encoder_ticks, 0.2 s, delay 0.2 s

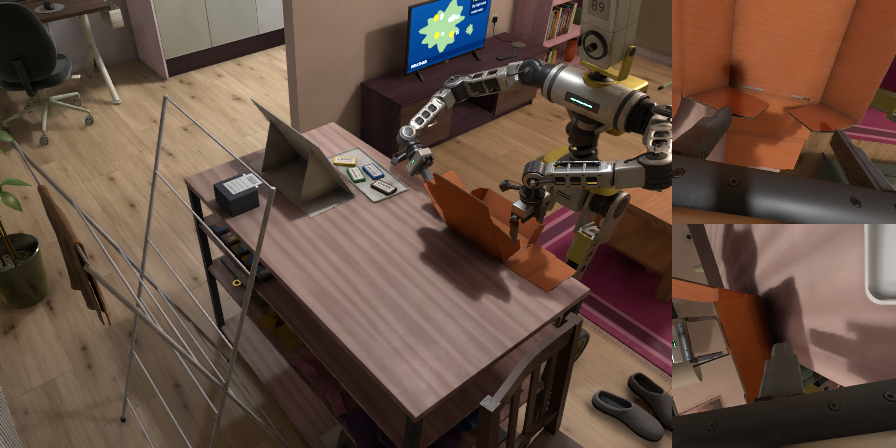R joints 26 62 -42 79 132 -64 -10, 439 -278 904, 18 85 -49, -2 -50 -87, 0. L joints 95 28 -107 91 101 -79 -31, 443 114 964, -14 1 -99, -99 1 14, 109. Torso joints 473. Base. Camera 1688 813 2058, -47 -62 -63, -79 61 -1
2345,2754,1565,2950,3546,1315,1935,0,3124,2372,831,3082,3195,1145,1697,109,473,0,0,2048

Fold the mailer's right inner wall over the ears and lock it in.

2345,2752,1564,2948,3546,1315,1934,0,3131,2398,795,3161,3123,1218,1759,93,473,0,0,2048
